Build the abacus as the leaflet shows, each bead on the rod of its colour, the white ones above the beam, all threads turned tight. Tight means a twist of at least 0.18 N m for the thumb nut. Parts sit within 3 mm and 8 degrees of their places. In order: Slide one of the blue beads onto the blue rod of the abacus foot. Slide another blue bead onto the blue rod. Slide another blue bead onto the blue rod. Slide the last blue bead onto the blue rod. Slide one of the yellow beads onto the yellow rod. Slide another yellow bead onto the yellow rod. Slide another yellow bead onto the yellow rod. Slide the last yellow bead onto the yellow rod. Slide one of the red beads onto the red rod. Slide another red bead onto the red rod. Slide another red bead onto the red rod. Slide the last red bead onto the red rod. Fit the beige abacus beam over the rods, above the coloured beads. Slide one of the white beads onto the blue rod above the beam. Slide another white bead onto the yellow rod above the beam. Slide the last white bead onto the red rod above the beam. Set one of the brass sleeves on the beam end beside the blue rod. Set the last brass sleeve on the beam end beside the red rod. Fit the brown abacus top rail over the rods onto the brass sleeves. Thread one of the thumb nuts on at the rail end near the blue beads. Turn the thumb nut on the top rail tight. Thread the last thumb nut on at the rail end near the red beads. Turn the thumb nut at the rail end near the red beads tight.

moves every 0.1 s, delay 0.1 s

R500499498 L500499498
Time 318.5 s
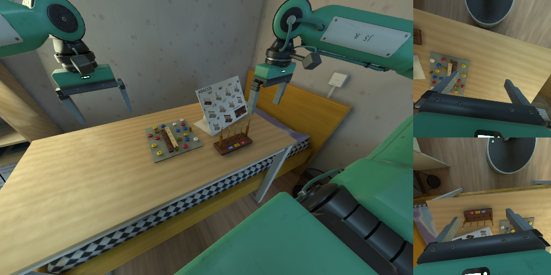C541 R549557351501600499414500448110e631520311 L429555338501600500414501449110e380514261 E468541

R500497498 L500497498
R500491499e499491501 L500492499e501494501
R500484499e499483501 L499484499e500486501
R499478498e499478501 L499478498e500480501
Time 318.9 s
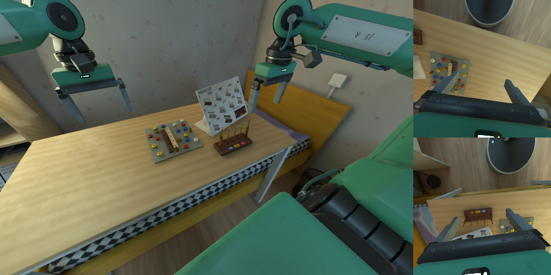C541 R549556351501600499414500448110e631521311 L429554339501600500414501449110e380515261 E468541

R499474497e498475500 L500474498e501479501
R500474498e498475500 L500475498e502479501
R500478499e499478501 L500478498e501480501
R500478499e499478501 L499478499e501480502
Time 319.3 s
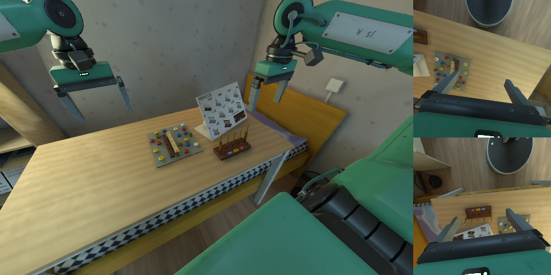C541 R549555351501600499414500448110e630520311 L429553338501600500414501449110e380514261 E468541

R500479498e499478501 L499479499e500480502
R499477498e499477501 L500478498e501479501
R499477498e498478501 L500478498e501480501
R500479498e499479501 L500479498e501482502
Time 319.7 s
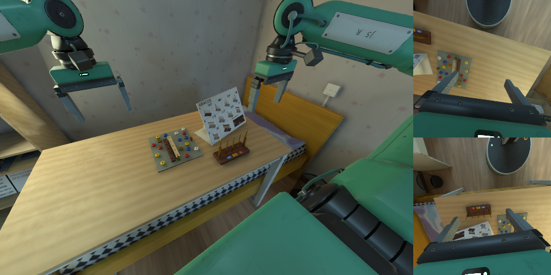C541 R549555351501600499414500448110e630520311 L429553338501600500414501449110e380514260 E468541

R500481498e499480501 L500480498e500482502
R500482499e499480501 L499482498e500482501
R500486499e500483502 L499487498e499484501
L500493498
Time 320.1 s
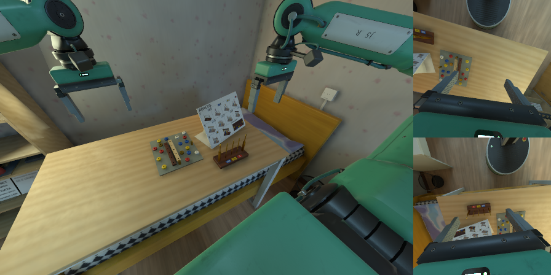C541 R549555351501600499414500448110e630520311 L429553338501600500414501449110e380514260 E468541

R499498498 L500498499
hold
hold
hold
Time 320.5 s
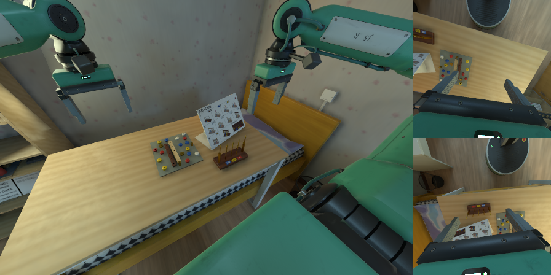C541 R549557351501600499414500448110e631520311 L429555339501600500414501449110e380514261 E468541

hold
B503498494
B508494482
B514489469
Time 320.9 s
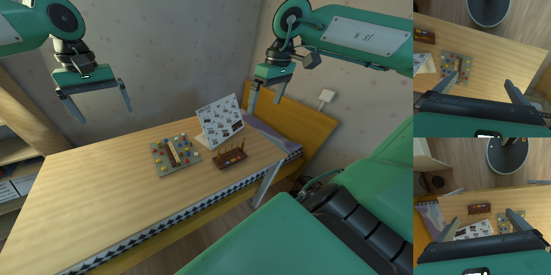C541 R549556351501600500414501448110e630520312 L429554339501600500414501449110e380514260 E468541

B519484458
B524480447
B528476438
B530474431
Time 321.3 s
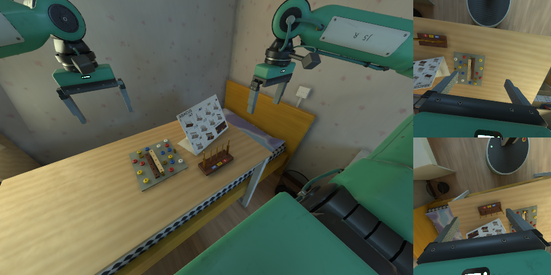C541 R549556351501600499414500448110e628520312 L429555339501600500414501449110e379514256 E468541

B531473427
L501498497 B532472426
B531472428
B530474431
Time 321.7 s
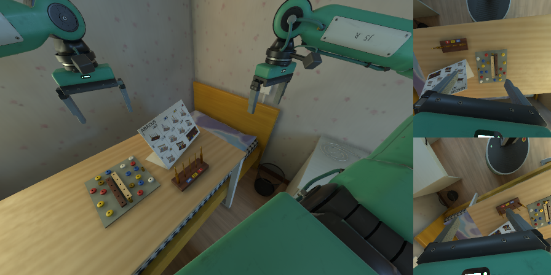C541 R549556351501600499414500448110e628520312 L429554338501600500414501449110e379514255 E468541

B527476437
B524480445
B519484456
B514488467
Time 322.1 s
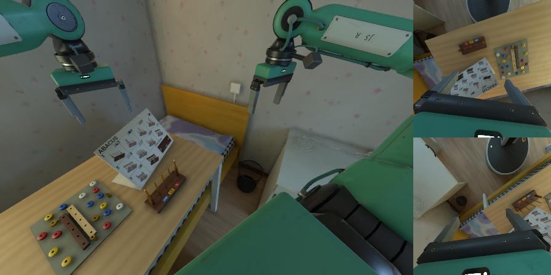C541 R549557351500600499414500448110e629520311 L429554338501600500414500449110e379514256 E468541

B509493480
hold
hold
hold
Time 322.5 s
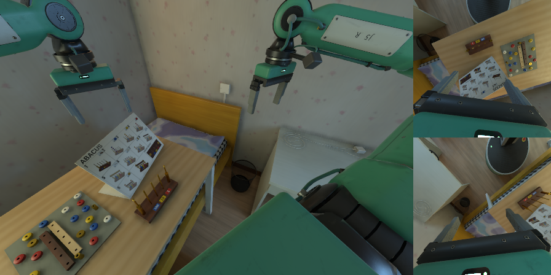C541 R548556351501600499414500448110e630519310 L429554338501600500414500449110e379514260 E468541

hold
hold
hold
hold
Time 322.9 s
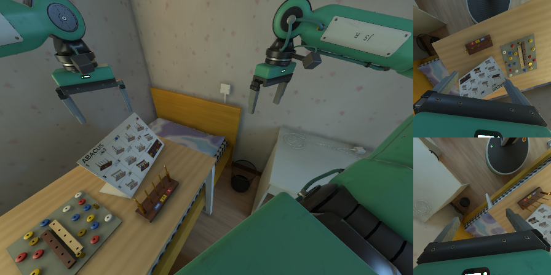C541 R549556351501600499414500448110e631520311 L429554339501600500414501449110e380514261 E468541

hold
L499499497
E511502
E535506
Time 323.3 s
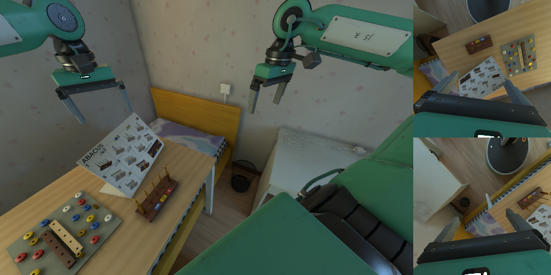C541 R549556351501600499414500448110e631520311 L429554339501600500414501449110e380514261 E469541

E568512
E600518
E625522
E637524
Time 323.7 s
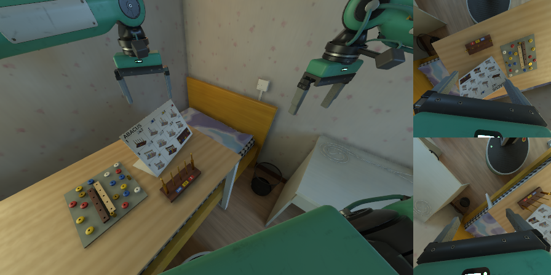C544 R583555331500600499403500477110e649519268 L465553356501600500403501477110e395513296 E486544

E636524
E621522
L499499499 E593517
E557510
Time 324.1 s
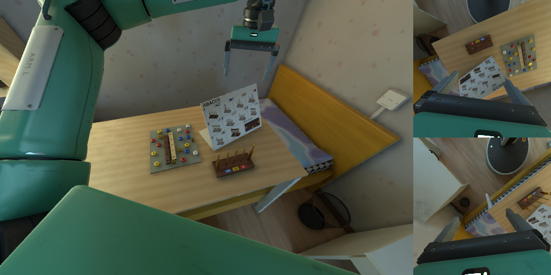C550 R625553272500600499406500533110e647517183 L539551356500600499406501533110e448511344 E519550

hold
hold
hold
hold
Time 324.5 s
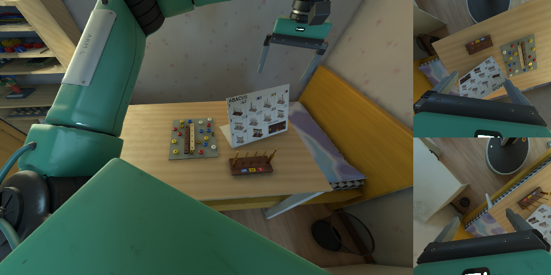C551 R630553254500600499411500546110e639516163 L556551350500600499411501546110e464510351 E527551

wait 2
L493503503500500500460
L487510507500501500460
L480522512500504500460
R498499500 L476532515500506500460
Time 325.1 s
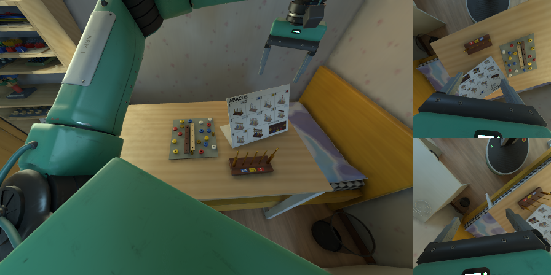C551 R630553254500600499411500546110e638516163 L554553351500600499412500547078e462512352 E527551

L472538517500509500477e475522512
L471540518500511500500e473522511
L471540518500512500500e474524510
L472540518500512500500e475526509
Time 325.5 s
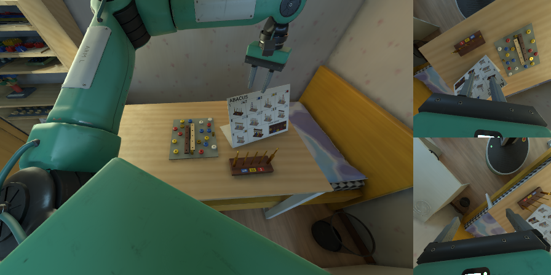C551 R630553254500600499411500546110e639516163 L544569359500600500418500558037e451521357 E527551

L472540518500512500500e476525507
L471539518500512500500e476523505
L471540518500512500500e477524504
L471540518500512500500e478524503
